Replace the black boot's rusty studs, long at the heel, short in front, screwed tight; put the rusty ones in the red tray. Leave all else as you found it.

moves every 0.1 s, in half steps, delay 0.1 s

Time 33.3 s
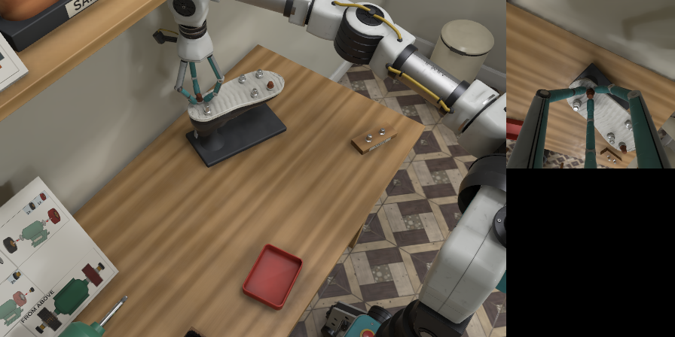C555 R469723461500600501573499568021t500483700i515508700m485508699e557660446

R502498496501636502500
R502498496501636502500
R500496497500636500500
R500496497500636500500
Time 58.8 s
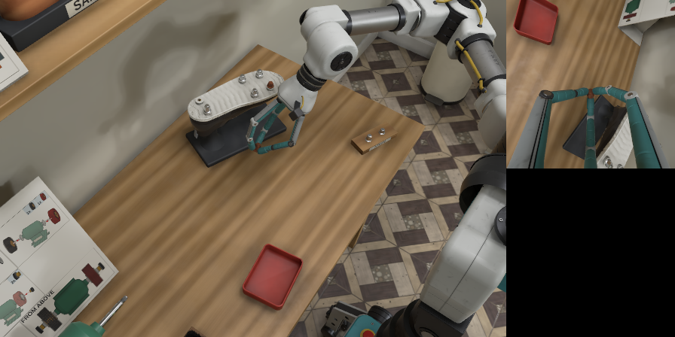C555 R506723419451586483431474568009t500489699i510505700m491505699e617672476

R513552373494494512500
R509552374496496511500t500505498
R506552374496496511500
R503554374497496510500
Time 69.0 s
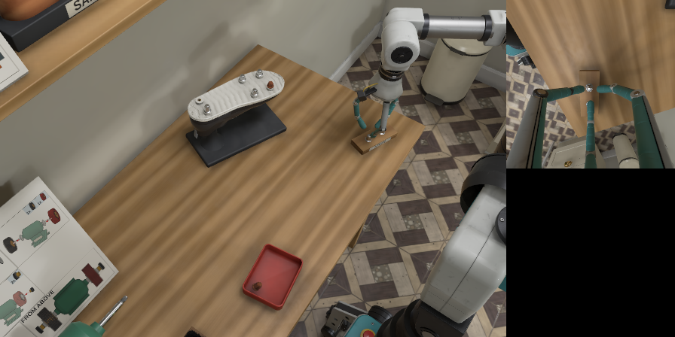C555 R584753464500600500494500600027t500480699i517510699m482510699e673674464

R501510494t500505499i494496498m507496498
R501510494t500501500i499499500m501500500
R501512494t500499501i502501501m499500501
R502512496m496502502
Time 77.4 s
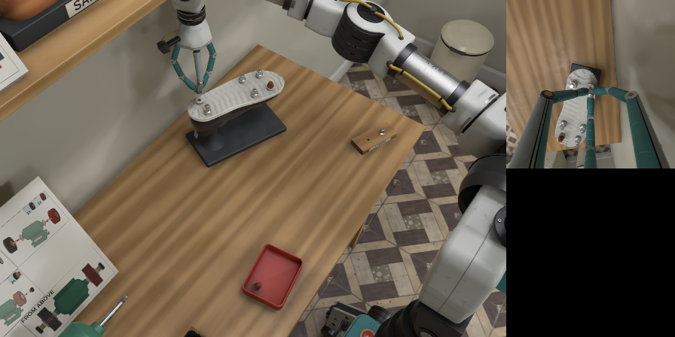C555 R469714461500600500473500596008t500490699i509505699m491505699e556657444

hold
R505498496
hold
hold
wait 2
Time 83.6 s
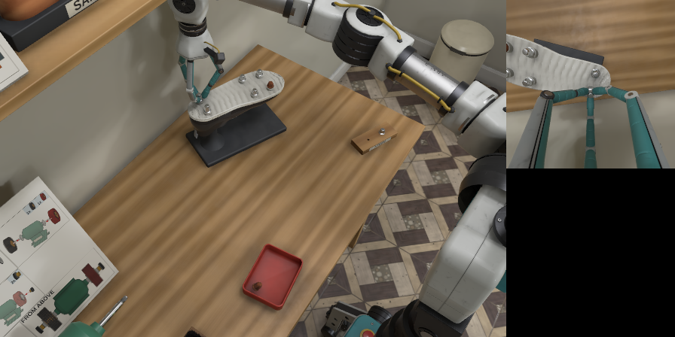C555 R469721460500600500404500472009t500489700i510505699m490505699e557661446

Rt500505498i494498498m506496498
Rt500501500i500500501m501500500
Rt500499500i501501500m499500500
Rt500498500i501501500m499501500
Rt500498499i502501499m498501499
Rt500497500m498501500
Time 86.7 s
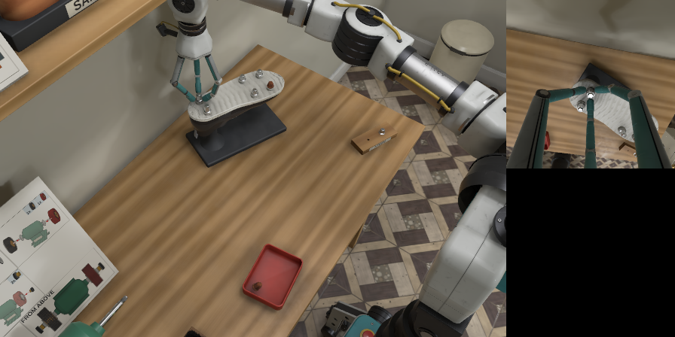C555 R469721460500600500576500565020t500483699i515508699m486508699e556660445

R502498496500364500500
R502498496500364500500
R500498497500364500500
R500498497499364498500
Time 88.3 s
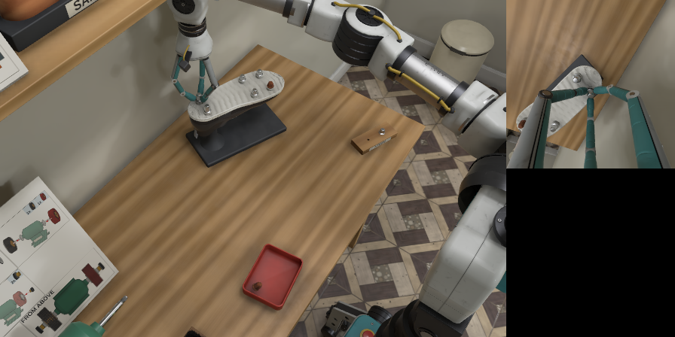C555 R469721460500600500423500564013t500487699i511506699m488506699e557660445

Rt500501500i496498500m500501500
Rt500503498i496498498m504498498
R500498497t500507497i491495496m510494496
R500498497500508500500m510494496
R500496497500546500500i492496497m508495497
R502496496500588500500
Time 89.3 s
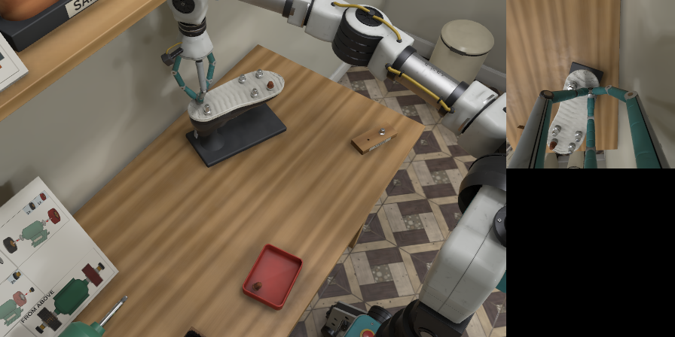C555 R469721460500600500475500597009t500489699i510505699m490506699e557661445

R500496497500636500500t500509497i488494495m511492495
R502496496500636500500
R502496496501636502500i488495495
R502496496503636500500
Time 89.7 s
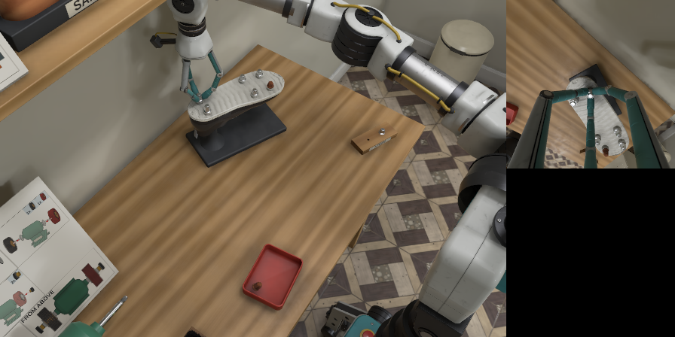C555 R469721460501600500553500585009t500489699i509505699m490506699e556661445

R502496496502636499500
R502496496500636500500
R502496496500636500500
R502496496501636502500
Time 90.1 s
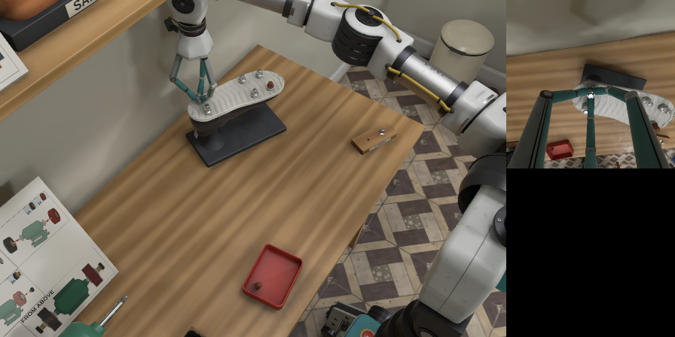C555 R469721460501600500598499520008t500490699i509505699m491506699e556660445

R502496496502636499500m510491495
R502496496502636499500
R501496494502636499500
R501496494500636500500
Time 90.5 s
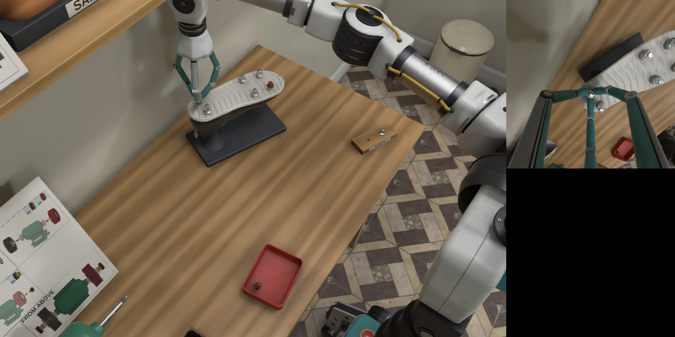C555 R469721460501600500582499442008t500490699i509505699m490506699e556661445

R502496496501636502500
R502496496501638502500
R502496496502638499500
R499496496500636500500
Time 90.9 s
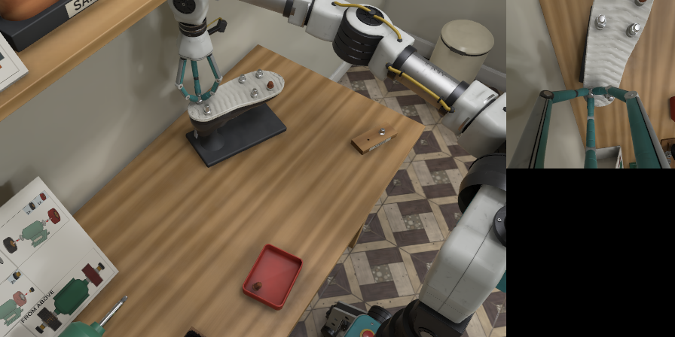C555 R469721460500600500514500401008t500490699i510505699m491506699e557661446

R499496496500636500500
R500496497500636500500
R502496496500636500500
R502496496502630499500
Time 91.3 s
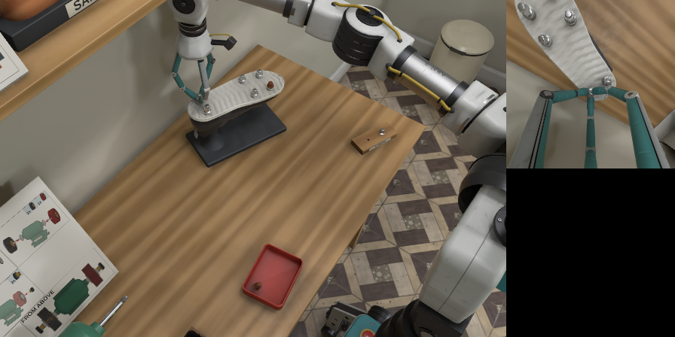C555 R469721460500600500437500422008t500489699i510505699m491505699e556661445

R502496496502592499500
hold
hold
hold
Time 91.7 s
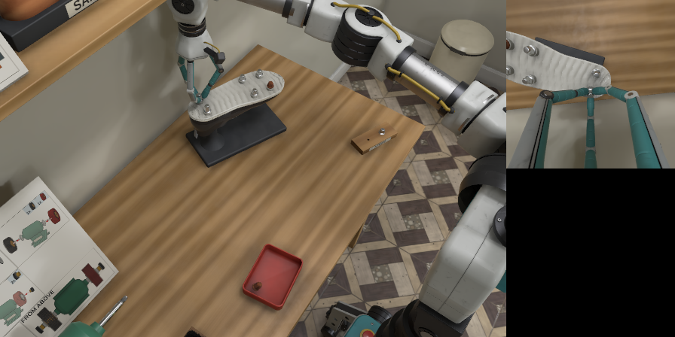C555 R469721460501600500404501471008t500489699i509505699m490505699e556660445

Ri487495495m509491496
hold
hold
Rt500507498i491496497m507493497
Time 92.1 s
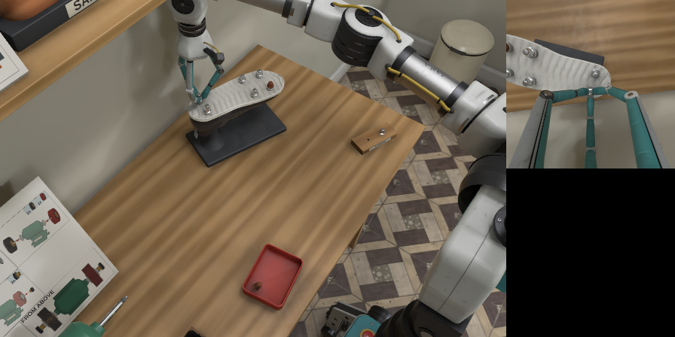C555 R469721460501600500404501472008t500489699i509505699m490505699e556660445

R500496497t500502499i497499499m503498499
Rt500499500i501500500m500501500
Rt500499500i501501500m499501500
Rt500498500i501501500m498501500
Rt500498500i502501500m498501500
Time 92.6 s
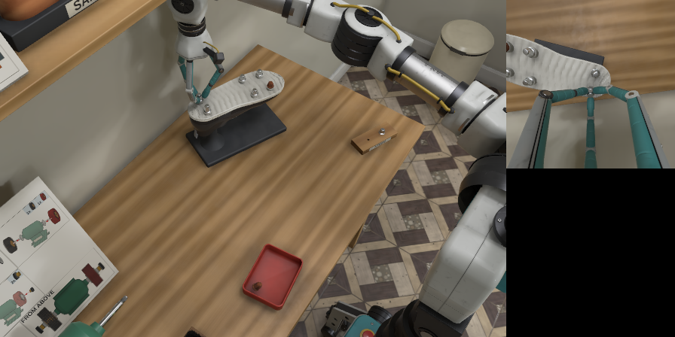C555 R469721460501600500404501472013t500487699i511506699m489506699e556660445

Rt500497500i502501500m498501500
Ri502501500m498501500
Ri502502500
Rt500499500
R502498496501494502500
R502498496500456500500
R502498496500412500500m499501500
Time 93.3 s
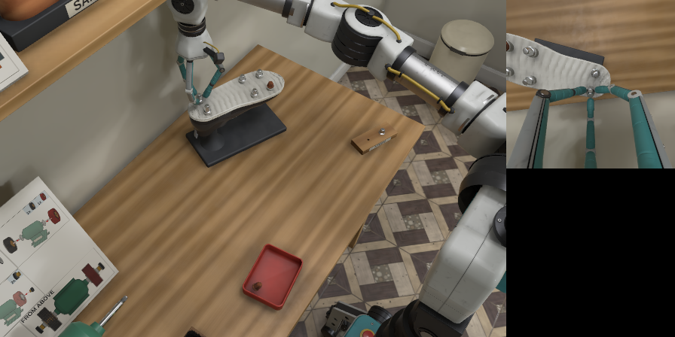C555 R469721460501600500405501469019t500484699i514508700m486508699e556660445

R502496496500382500500
R502496496498370501500
R502496496498366501500
R500498497500366500500
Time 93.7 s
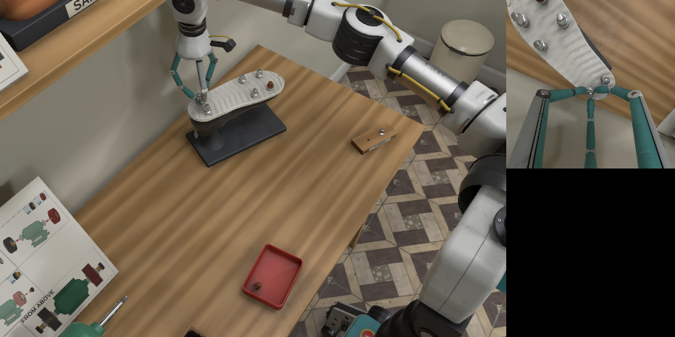C555 R469721460500600500446500416020t500484699i514508700m485509699e556660445

R500500497500366500500
R500498497500366500500
R502498496500364500500
R502498496500364500500
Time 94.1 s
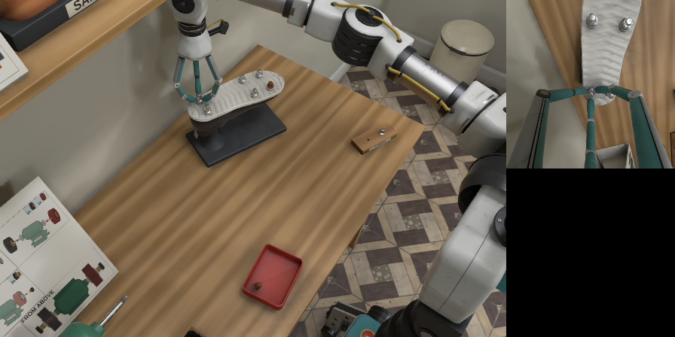C555 R469721460500600500523500403020t500484699i514508700m485509699e556660445

R502498496500364500500
R502498496500366500500
R502498496500366500500
R502498496500366500500
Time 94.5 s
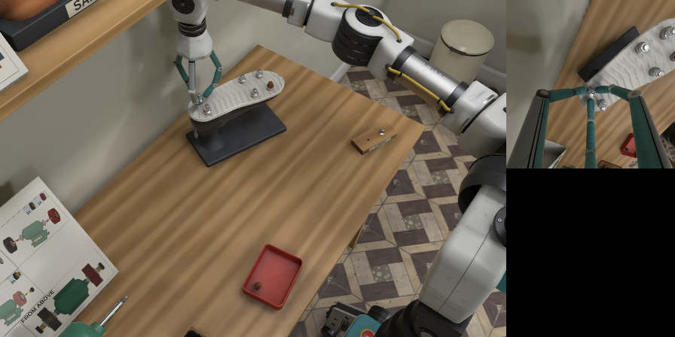C555 R469721460501600500586499449020t500484699i514508700m485509699e556660445

R500496497500366500500
R500496497500364500500
R500498497498364501500
R502498496498364501500
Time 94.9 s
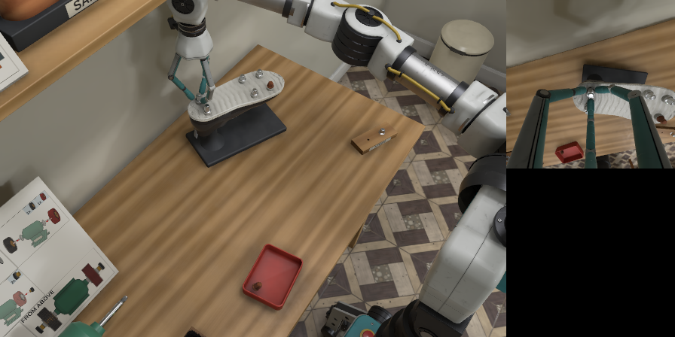C555 R469721460501600500596499527020t500484699i514508700m485509699e556660445

R502498496500366500500
R502498496500366500500
R502498496500366500500
R500498497500366500500
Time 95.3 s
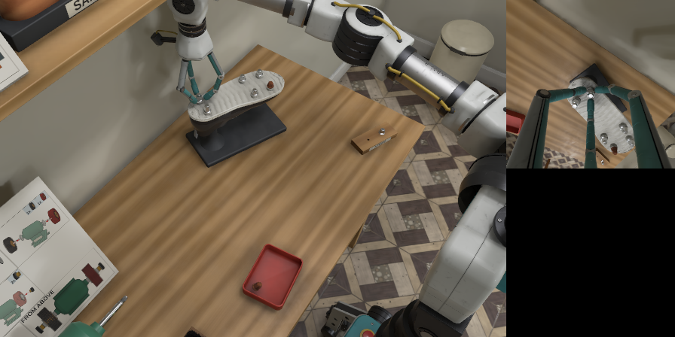C555 R469721460500600500547500588020t500484699i514508700m485509699e556660445

R502498499500366500500
R500498497500364500500
R502498496500364500500
R502498496499372498500
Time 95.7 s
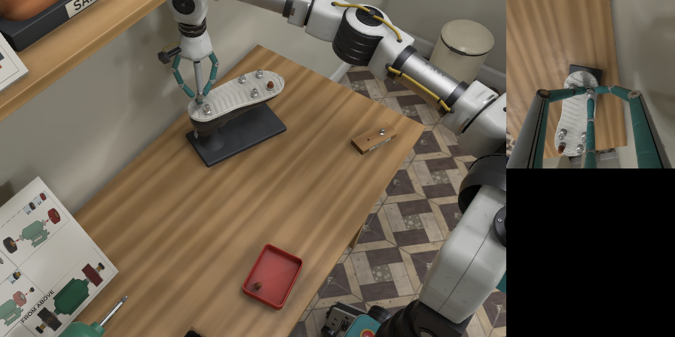C555 R469721460500600500468500595020t500484699i514508700m485509699e557660445

R502498496499410498500
hold
R502498496500484500500
hold
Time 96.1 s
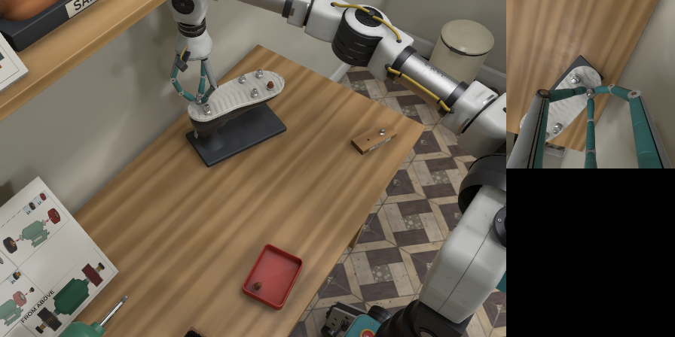C555 R469722460501600500427501568020t500484699i514508700m485509699e556660445

hold
hold
Rt500505500i496498500m504498500
hold
Rt500505500i496498500m504498500
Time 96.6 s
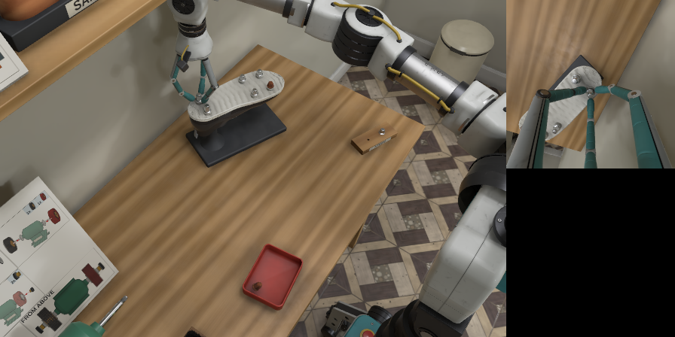C555 R469722460501600500426500568019t500485699i514508700m486508699e556660445

Rt500505500i496497500m504497500
Rt500500499i496497500m504497500
Rt500501499i498499499m501499499
Rt500505498i494496497m506496497
Rt500511497i489494495m511494495
R502496496500524500500i488493495m512493495
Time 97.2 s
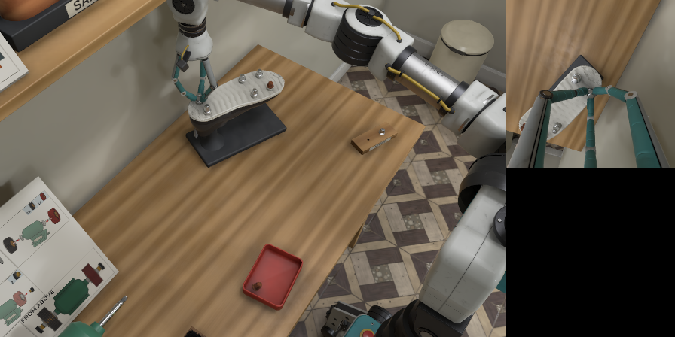C555 R469722460501600500427500568010t500488699i510506700m490506699e556660445

R500496497500568500500
R500496497501606502500i488493495
R500496497501626502500
R502496496503632500500i488494495
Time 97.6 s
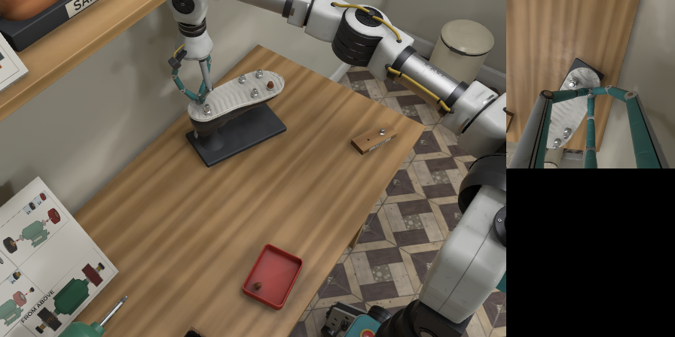C555 R469722460501600500452501588009t500489699i510505699m491506699e556661445

R500496497500634500500
R500496497500636500500
R500496497500636500500
R502496496502636499500
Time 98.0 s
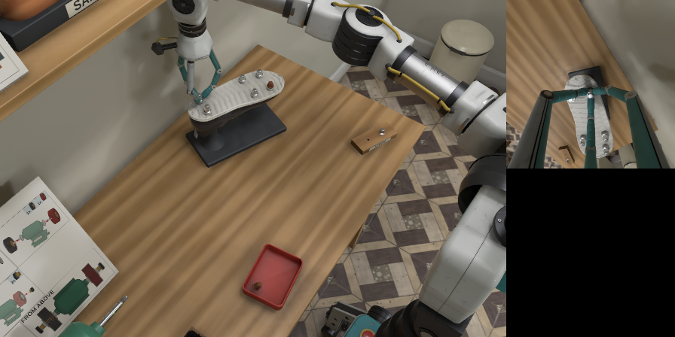C555 R469722460500600500529500596009t500490699i510505699m491506699e556661445

R502496496502634499500
R502496496503634500500
R502496496503634500500i487495495m510492496
R502496496503636500500
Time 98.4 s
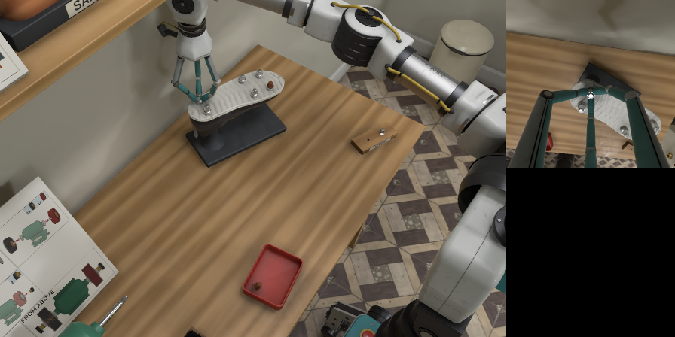C555 R469722460501600500589499545009t500490699i510505699m491506699e556661445

R502496496500636500500
R502496496500634500500
R502496496500634500500
R502496496502634499500
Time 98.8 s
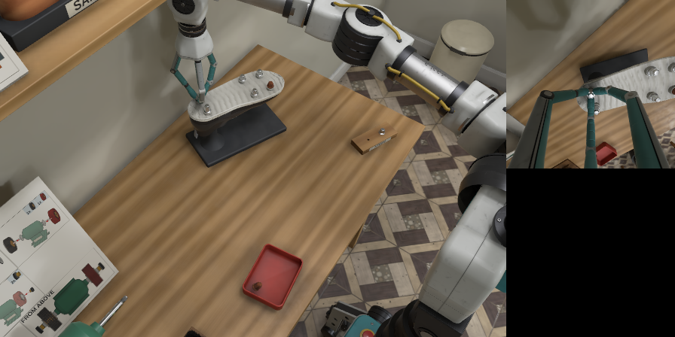C555 R469722460500600500594500467009t500490699i509505699m491506699e557661445

R502496496502636499500
R501496494503636500500
R501496494501636502500
R502496496501634502500
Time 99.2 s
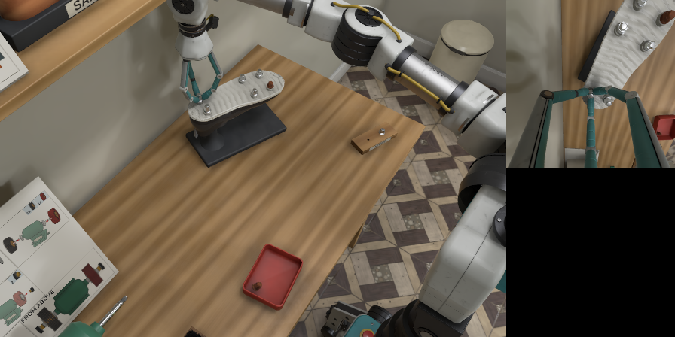C555 R469722460501600500541500409009t500490699i509505699m491506699e556660445

R502496496500634500500
R501496494500634500500
R499496496500636500500
R500496497500636500500
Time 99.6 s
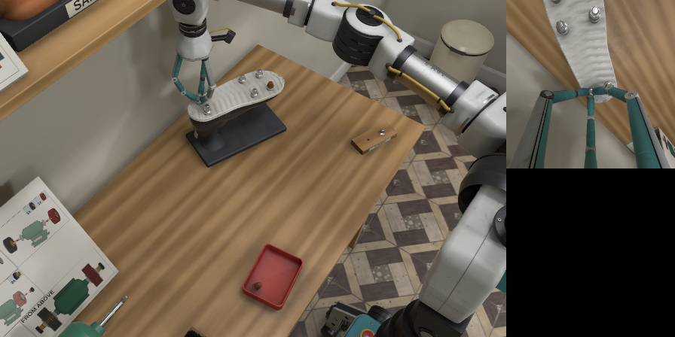C555 R469722460500600500463500407008t500490699i509505699m491506699e557661446

R500496497500636500500
R502496496500610500500
R502496496500568500500
hold
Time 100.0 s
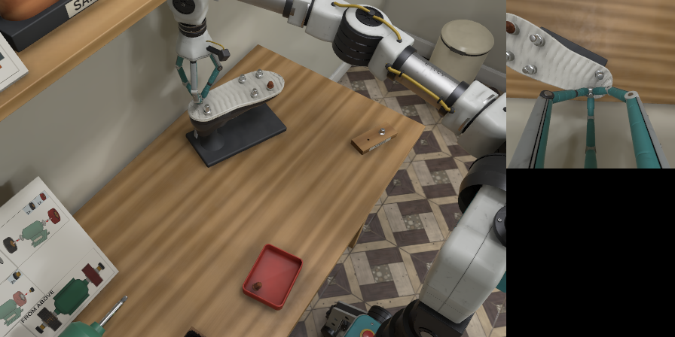C555 R469722460500600500408500460008t500489699i509505699m491506699e557661445

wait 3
Rt500507498i491496497m508493497
Rt500502499i497499499m503498499
Rt500499500i501500500m499500500
Rt500499500i501501500m499501500
Rt500498500i501501500m498501500
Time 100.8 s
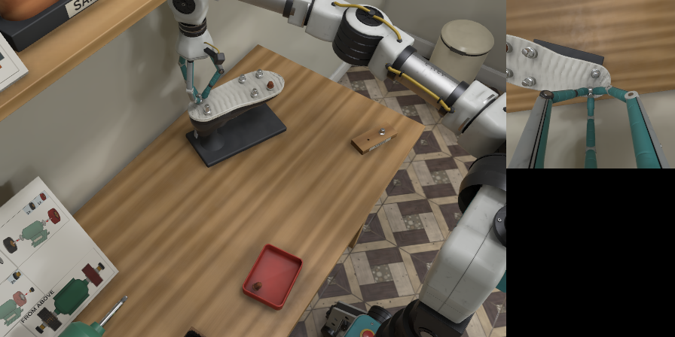C555 R469722460500600500404500472011t500488699i511506700m489506700e557661445

Rt500498500i502501500m498501500
Rt500497500i503502500m497502500
Rt500497500m498501500
R500498497
Rm499500500
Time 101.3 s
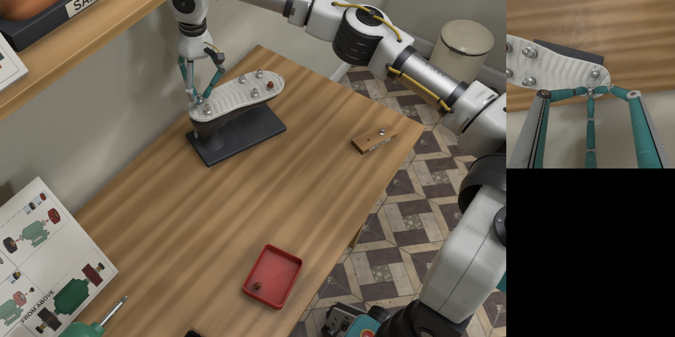C555 R469721460500600500404500472019t500484699i514508700m486508700e557661445

R502498496502492499500
R502498496502456499500
R502496496500412500500
R502496496500382500500
